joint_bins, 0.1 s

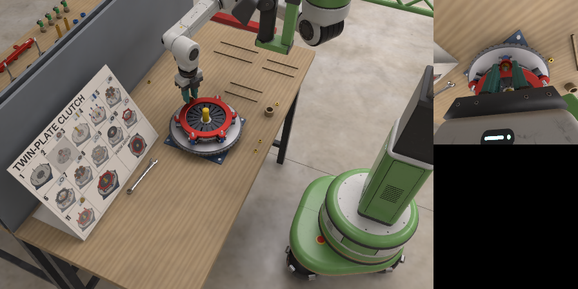R joints 32 85 -106 103 -98 76 98, 727 146 106, -1 0 -100, -42 -91 1, 28. Torso joints 500. Base. Camera 165 1132 1250, 26 -56 -79, -91 -42 0

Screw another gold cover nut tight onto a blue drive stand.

129 131 130 128 131 129 116 76 128 128 128 128
